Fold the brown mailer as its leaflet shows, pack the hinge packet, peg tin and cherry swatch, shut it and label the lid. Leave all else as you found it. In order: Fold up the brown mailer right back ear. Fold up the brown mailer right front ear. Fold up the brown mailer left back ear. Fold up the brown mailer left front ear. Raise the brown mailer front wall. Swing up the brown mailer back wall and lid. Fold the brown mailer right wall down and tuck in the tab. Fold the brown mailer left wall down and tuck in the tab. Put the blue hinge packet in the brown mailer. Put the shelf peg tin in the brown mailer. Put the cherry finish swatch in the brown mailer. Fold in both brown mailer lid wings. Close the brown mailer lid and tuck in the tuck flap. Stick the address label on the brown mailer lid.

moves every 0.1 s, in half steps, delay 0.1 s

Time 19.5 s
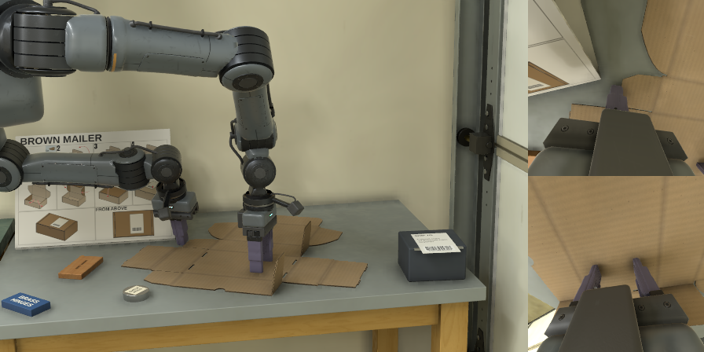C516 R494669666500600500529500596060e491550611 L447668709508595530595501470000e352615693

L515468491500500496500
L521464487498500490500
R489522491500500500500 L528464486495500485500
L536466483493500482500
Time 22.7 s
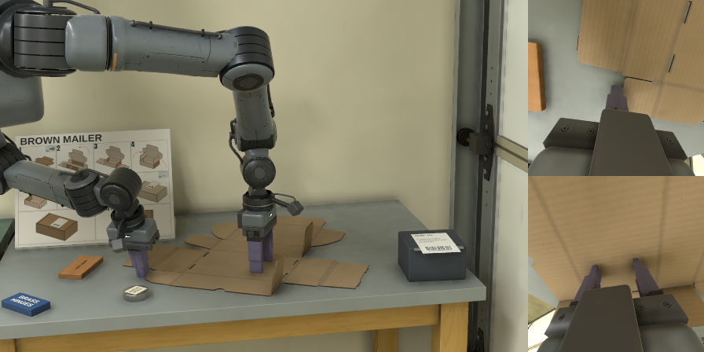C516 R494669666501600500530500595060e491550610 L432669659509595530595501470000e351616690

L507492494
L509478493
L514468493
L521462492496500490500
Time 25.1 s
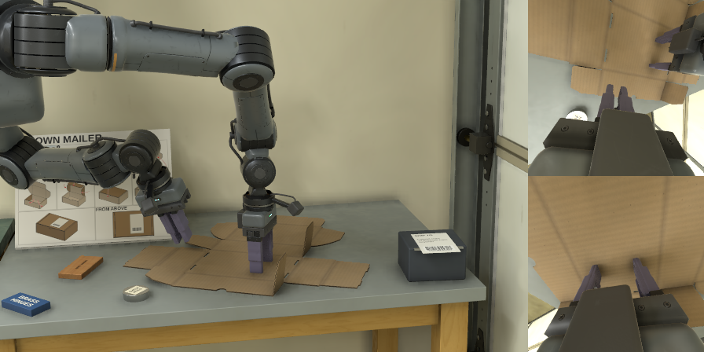C516 R494669666501600500529500596060e491550610 L454644651532592523593475471026e363612687

L491492501499500502540
L496502498500500500540
L496502498500500500539
hold
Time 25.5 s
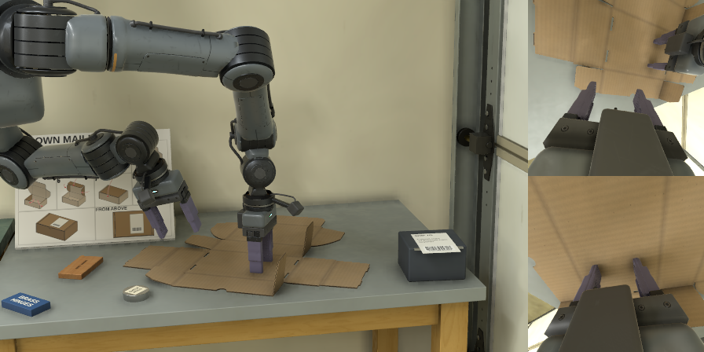C516 R494669666501600500529500596060e491550610 L453643651531592522593476471084e363612688

hold
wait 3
L494502498
L492502499
L492502499
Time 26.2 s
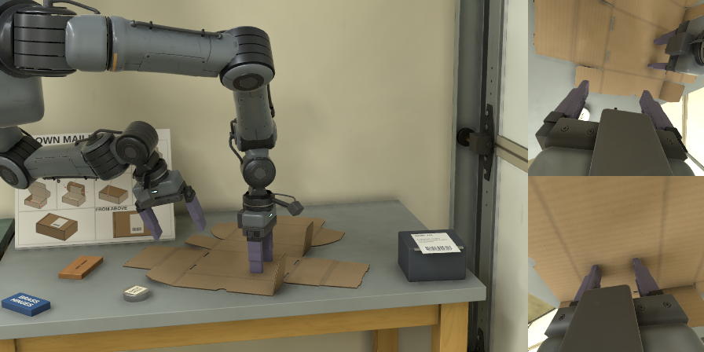C516 R494669666501600500529500596060e491550610 L453643651531592522593476471094e363612688

hold
hold
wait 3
L493508543502500505460
L489514587503500508460
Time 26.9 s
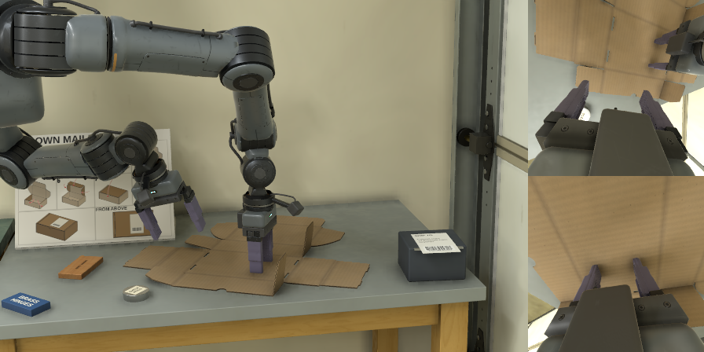C516 R494669666501600500529500596060e491550611 L453643652531592522593476471094e361612688

L487516607504500510460
L489514604504500510460
L489514602502500510460
L489516604502500510460
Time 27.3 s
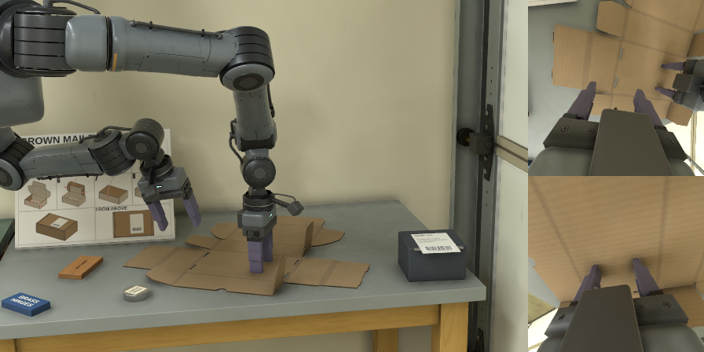C516 R494669666501600500529500596060e491550610 L451646675524594525594484470056e354614692

L487520601504500510460
L487524601504500510460
L482538592503500512472
L478556582504500510500
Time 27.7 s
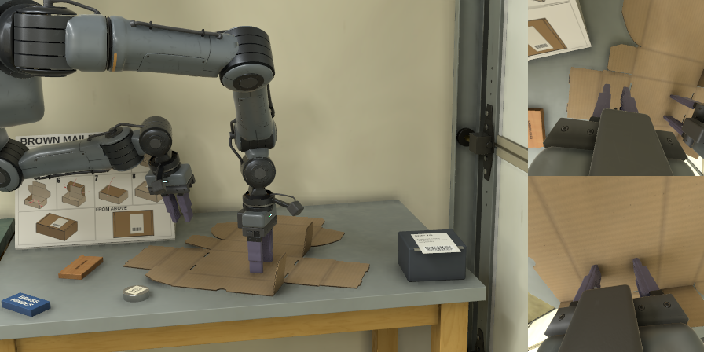C516 R494669666501600500529500596060e491550610 L450651697517595527595492470007e351615693

L482576558504500510500
L486586533504500510500
L493564512
L495532502
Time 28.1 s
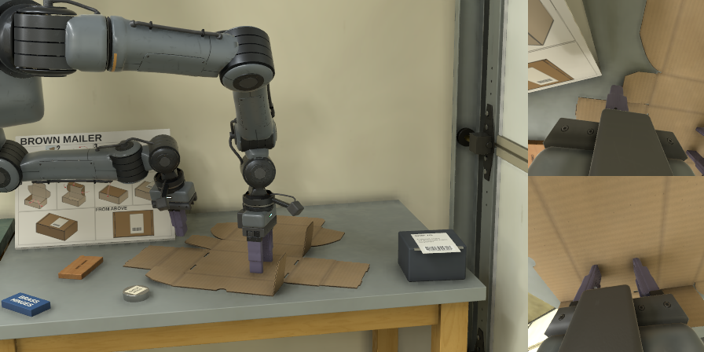C516 R494669666501600500529500596060e491550610 L447667709509595529595500470000e351615692

L504510495
L512500492
L517488490
L512472492
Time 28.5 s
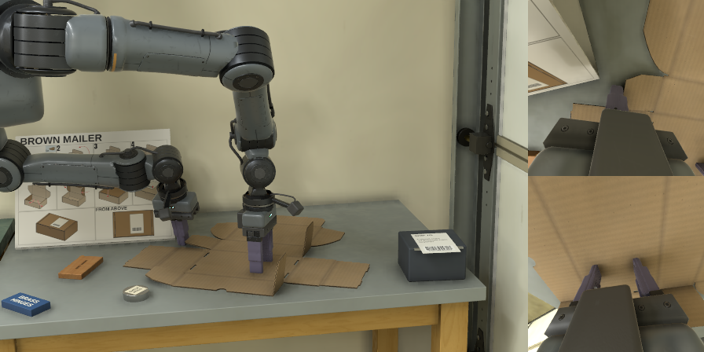C516 R494669666501600500529500596060e491550610 L449669708509595530595501470000e354614692

L517464492499502493500
L522466490497502488500
L530470487495500485500
L537472485494500482500
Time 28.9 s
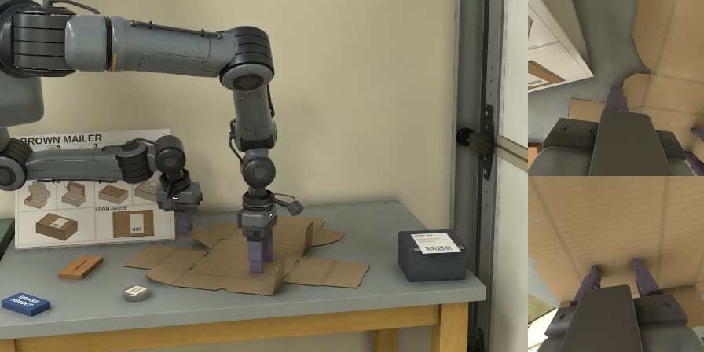C516 R494669666501600500529500596060e491550610 L452661707514595528595496469000e355614691

L542478483493500480500
L540486482493500480500
L539492484494500482500
L544500484495500487500
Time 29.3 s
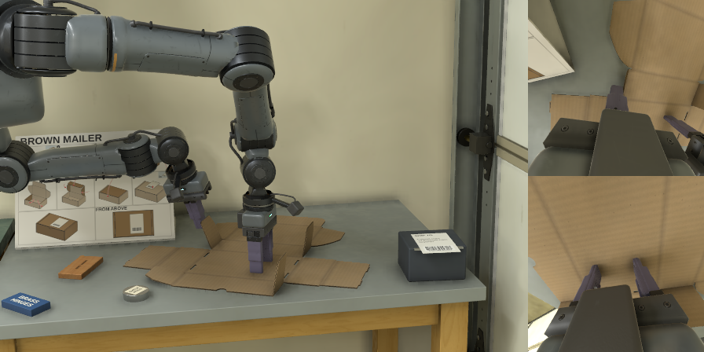C516 R494669666501600500529500596060e491550610 L461657704527593524593481470000e357614687

L542512483497500492500
L537524485
L526536489
L517542492
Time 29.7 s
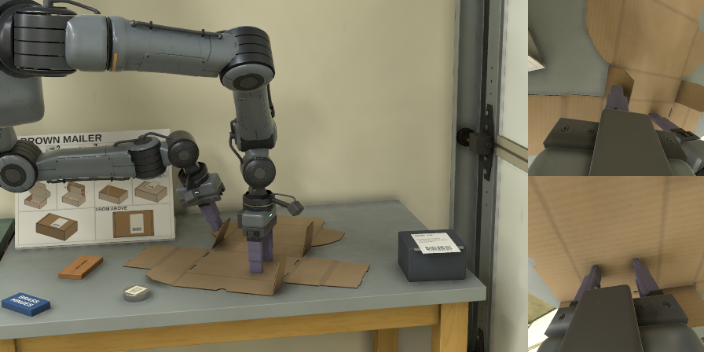C516 R494669666501600500529500596060e491550610 L471660701531592522592476470000e364612683

L507540494
L498528495
L481482483
L460442466
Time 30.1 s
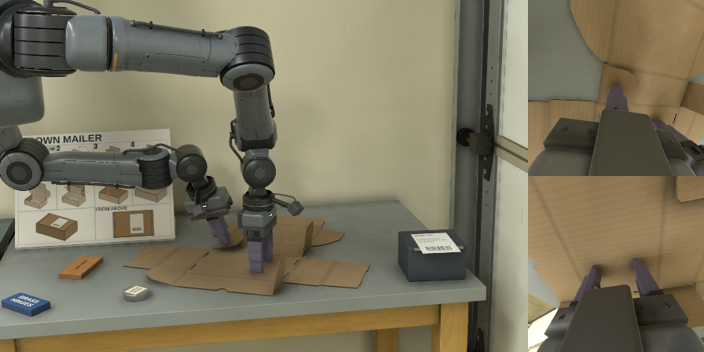C516 R494669666501600500529500596060e491550610 L473666699531592523592476471000e364612682

L440450446500500504500
L425478431501500507500
L418494422503500512500
L415500423505500515500
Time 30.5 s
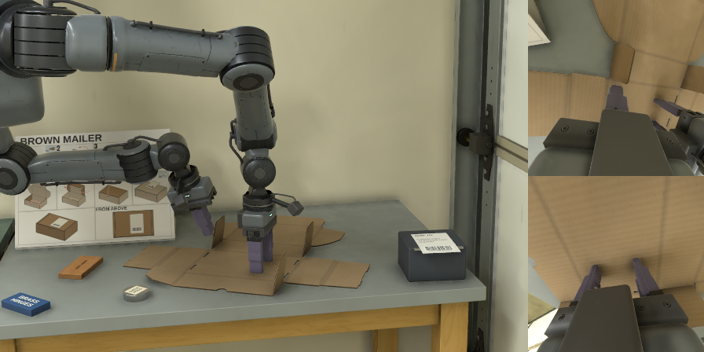C516 R494669666501600500529500596060e491550610 L460657687529593523593479470000e355615687

L415504423506500518500
L413508424506500518500
L415510425504500517500
L416516427504500517500
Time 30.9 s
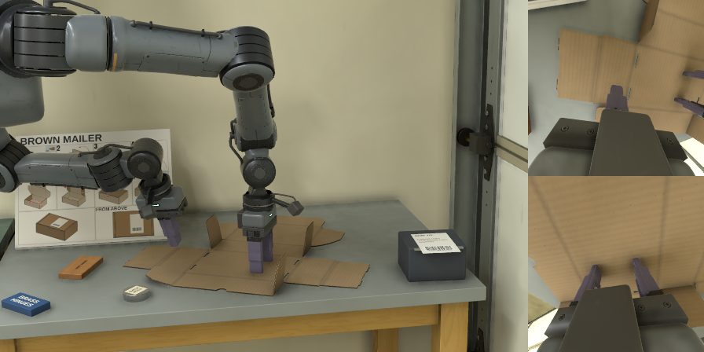C516 R494669666501600500529500596060e491550610 L443658670518595527595491469000e352614693

L433540439503500514500
L453562458502500510500
L473554478
L490530493
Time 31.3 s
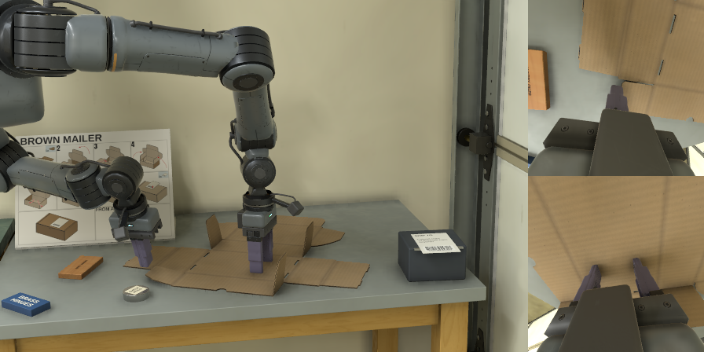C516 R494669666501600500529500596060e491550610 L431667659510595530595499469000e350615691

L503510497499500502500
L514500493
L517488492
L511472494
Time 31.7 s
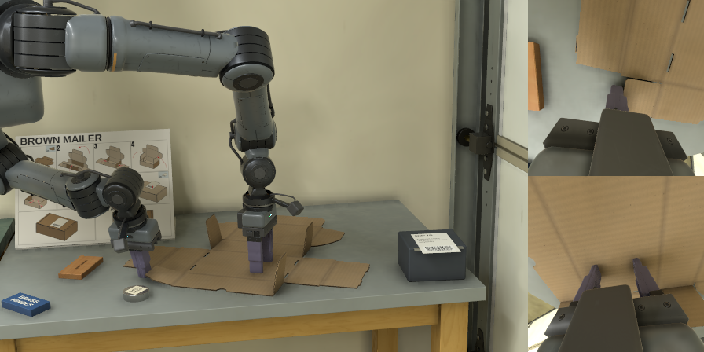C516 R494669666501600500529500596060e491550610 L433669658509595530595501469000e352615689

L517464492499500493500
L524466490497500488500
L531468489494500484500
L539470486493500482500
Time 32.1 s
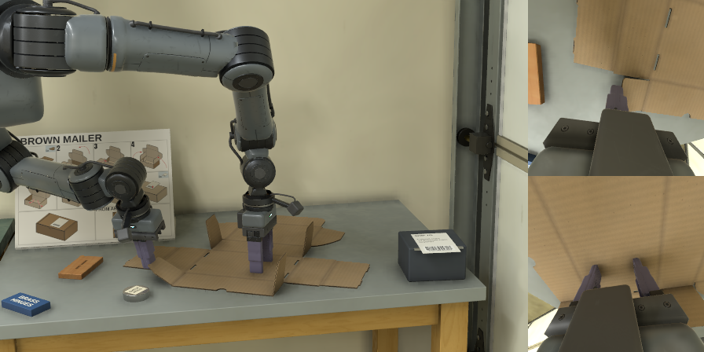C516 R494669666501600500529500596060e491550610 L436661657513595528595496469000e354614690

L544478484493500480500
L544486484495500481500
L540492487494500482500
L541500485495500485500
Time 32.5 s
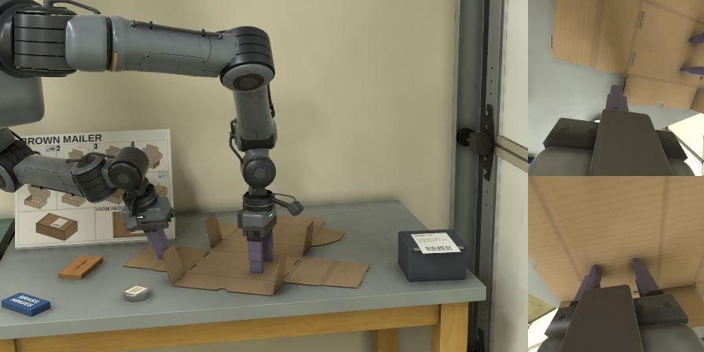C516 R494669666501600500529500596060e491550610 L446657654526593524594481470000e357614689

L539514484
L537526485499500497500
L527536488
L517542492
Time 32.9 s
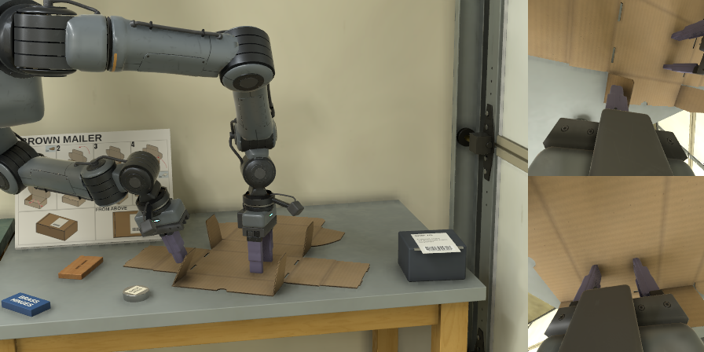C516 R494669666501600500529500596060e491550610 L455660651531592522592476471000e360614682

L508538497
L501526498
L494486499
L489442500500500500540
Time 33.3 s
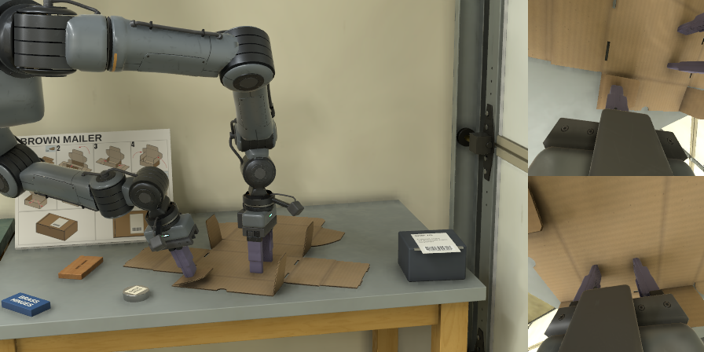C516 R494669666501600500529500596060e491550610 L457666651531592522592476470000e361614680

L487418499500500500540
L485418500500500500540
L482428501500500500540
L480444500500500500540
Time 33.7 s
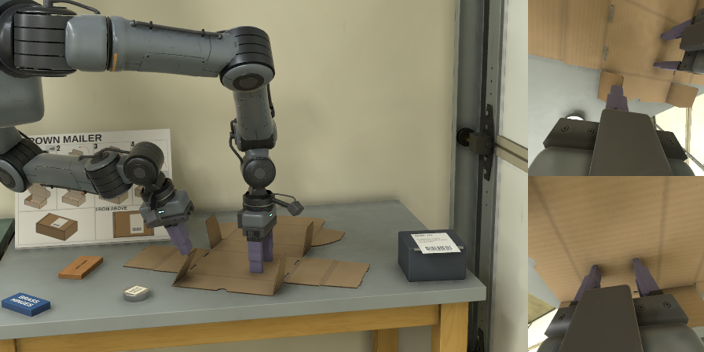C516 R494669666501600500529500596060e491550610 L456649651532592522592475470000e364612686

L485470500499500502540
L491492501501500503540
L496500500502500501540
L496502500500500500540
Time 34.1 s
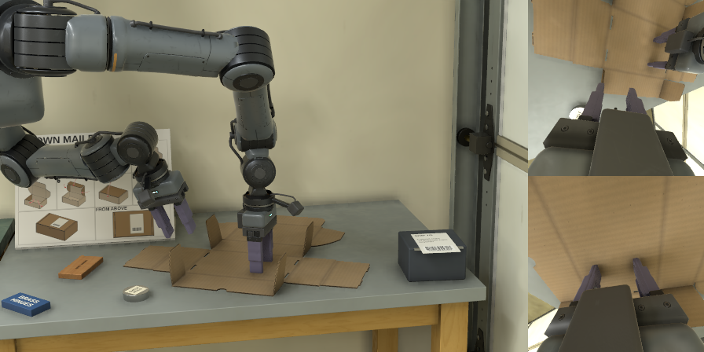C516 R494669666501600500529500596060e491550610 L454643651531592523592476470057e365611688

L496502500500500500530
hold
hold
hold
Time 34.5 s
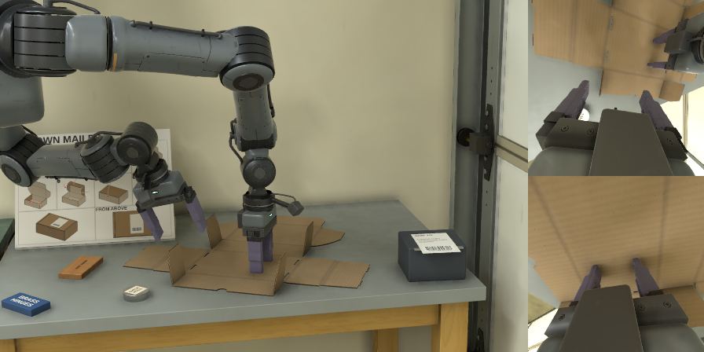C516 R494669666501600500529500596060e491550610 L454643651532592523592476470094e365611688

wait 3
L496502498e493504495
L501500498501500498500
L509500499503502493500
L519498497505506489500
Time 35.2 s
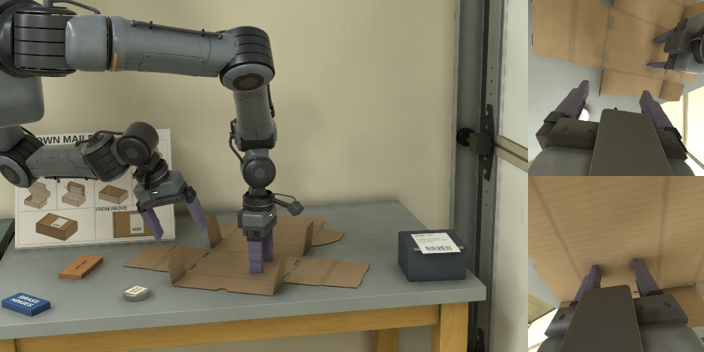C516 R494669666501600500529500596060e491550610 L455643651533591523592475470094e364611688

L527496494506510485500
L535494489507514479500
L541494480506518476500e508490523
L544494469504524476500e511486526
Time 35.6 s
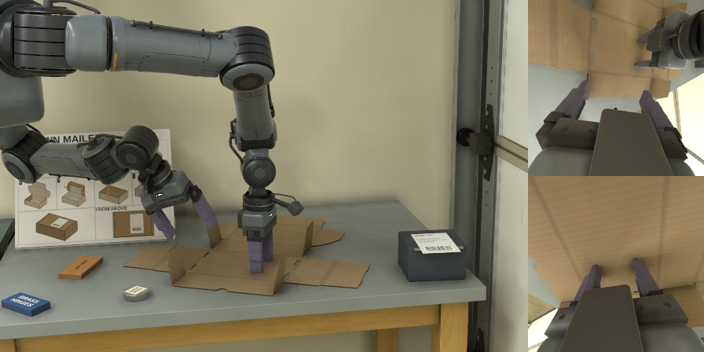C516 R494669666501600500529500596060e491550610 L462642649547585524585464461094e367609692

L545494456502534475500e522478529
L545494441501546477500e531470530
L539494428503558482500e543458531
L527494416507570488500e557446531
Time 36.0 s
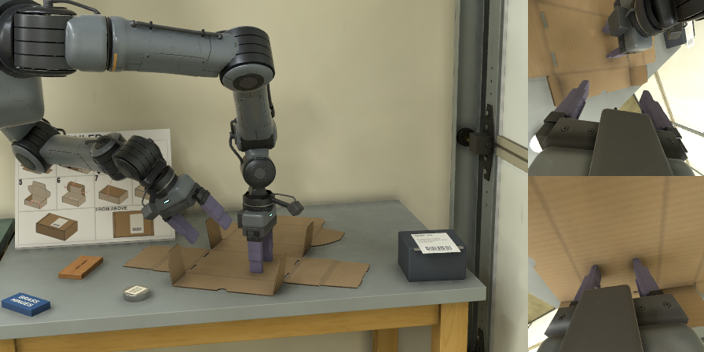C516 R494669666501600500529500596060e491550610 L473640639566574510562452438094e374602699

L512500416513578495500e564434527
L493510430519580506500e567424522
L472522453524578515500e566418517
L457532484527572522500e562414513
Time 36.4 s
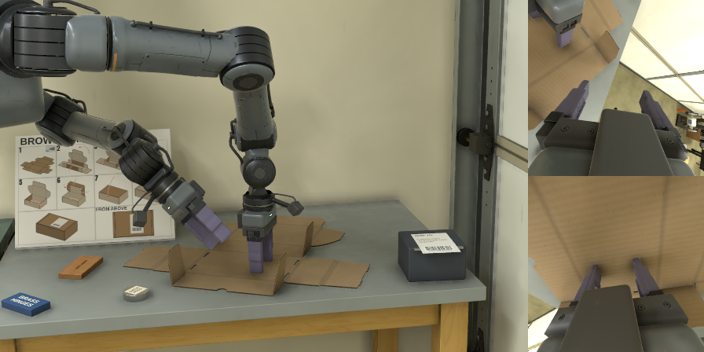C516 R494669666501600500529500596060e491550610 L475641622564574480517461410094e389586704

L444536515529564530500e555414508
L438532543531552535500e549414503
L438524565532540537500e542418498
L441514577531532539500e535424493
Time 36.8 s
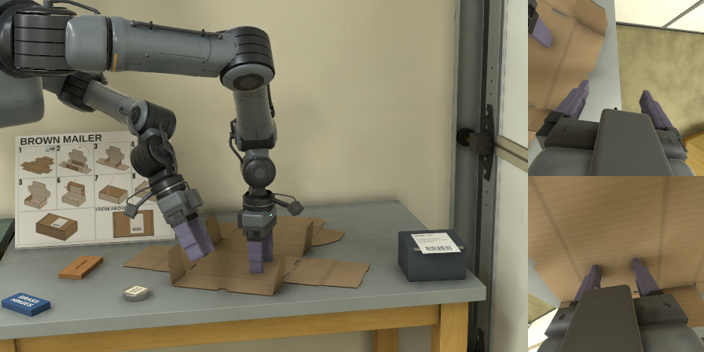C516 R494669666501600500529500596060e491550610 L464648628536590476482482403094e399568705

L445504583530522537500e530432491
L451494579527514533500e524442490
L460488568523508527500e521452487
L471488553517504520500e515460489
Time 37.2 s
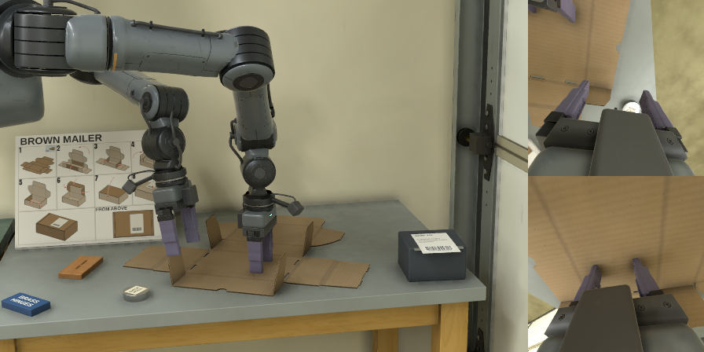C516 R494669666501600500529500596060e491550610 L454648645509599492471495404094e404555704

L479490534512502514500
L485494520507502509500
hold
hold
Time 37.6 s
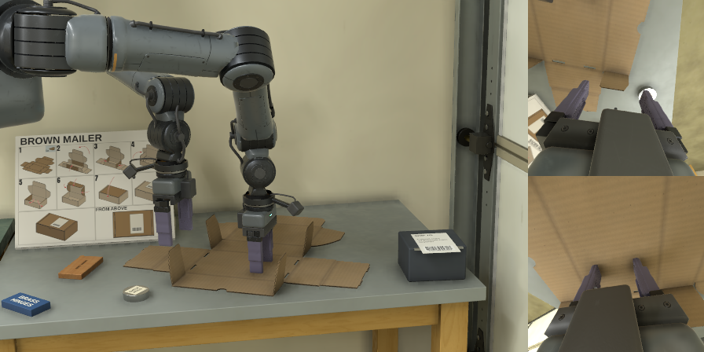C516 R494669666501600500529500596060e491550610 L451646652500600500469500405094e405551703

hold
R495506496
R494490499500500504500
R470484509506502518500
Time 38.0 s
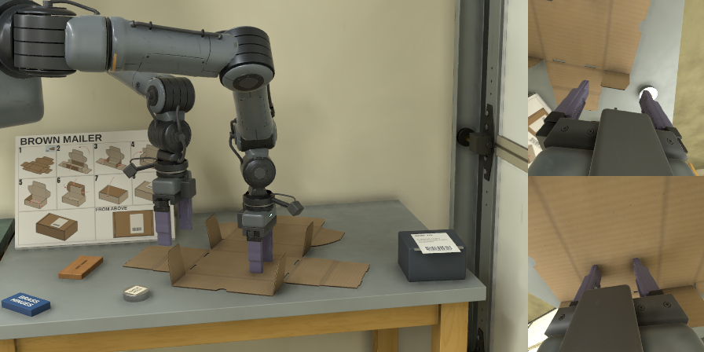C516 R493669665499600500529501596060e491550610 L450646652500600500469500405094e405551703

R446484520512502533500 L502506501
R429490524513502540500 L500544500
R428494522511502540500 L496582498501498498500
R453506513509500525500 L498586499
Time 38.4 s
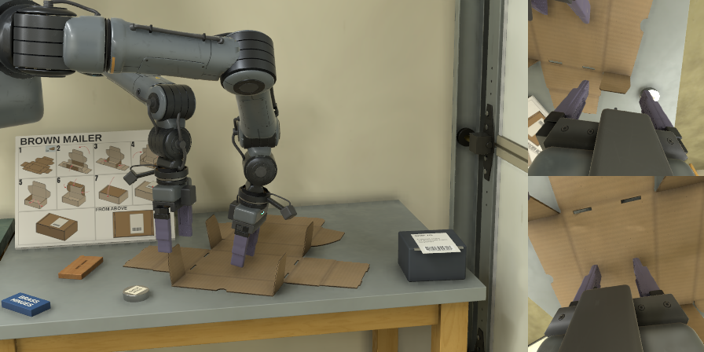C516 R480666670473596508531500595060e492552606 L450655652500600500470500405094e405557701

R486518503 L501566503
R497524497 L505538509
R495526491 L505516513
R493526491 L502502516
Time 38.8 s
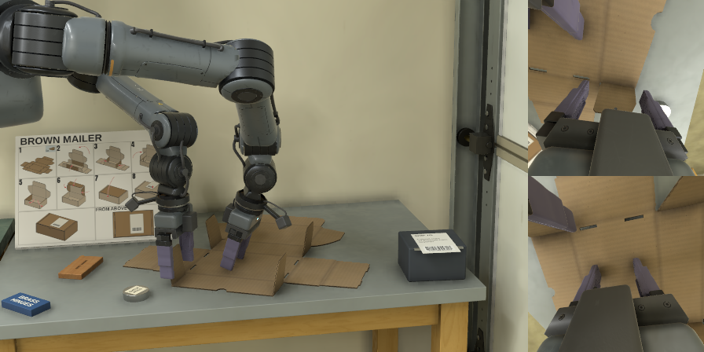C516 R478668670469594510530500595060e492555605 L451664653501600500470500405094e404562699

L498490514
L502472520
L506460531e501466524
L509460541
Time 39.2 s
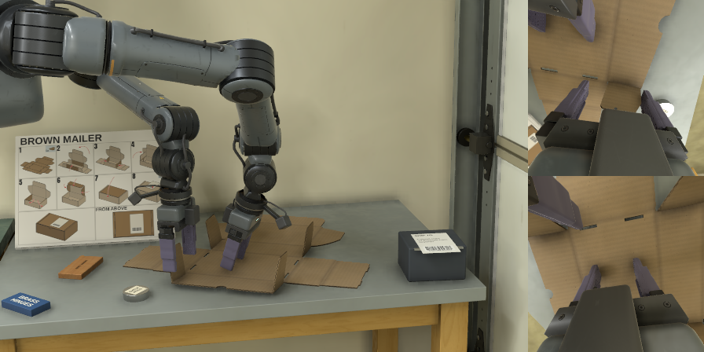C516 R478668670469594510530500595060e492555605 L452659657500600499470499405094e403558703

L509466550502500501500
L512476559
L513484562
L513496562
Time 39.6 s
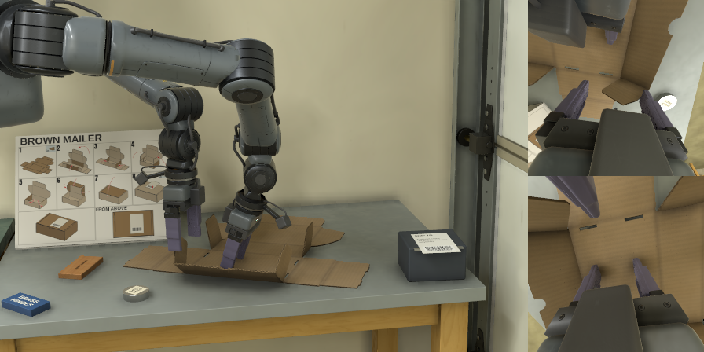C516 R478668670469594510530500595060e492555605 L455652666500600498469498405094e402553708

L510506559
L510516554
L506524546
L499522528
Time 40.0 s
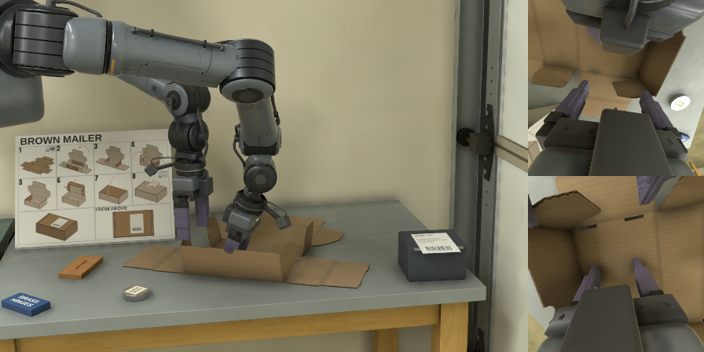C516 R478668670469594510530500595060e492555605 L458652677500600497469497405094e400552711

L494518508
R493526491
hold
R493518491e499502502
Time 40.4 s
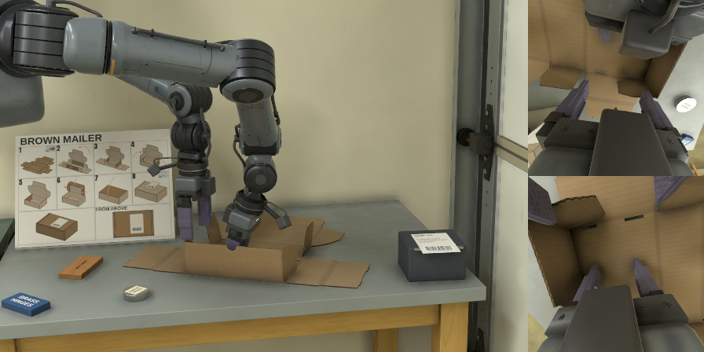C516 R478668670469594510530500595060e492555605 L459652678500600498470498405094e400552712

R495472496e508472492
R496418500
R499386493
R492396468
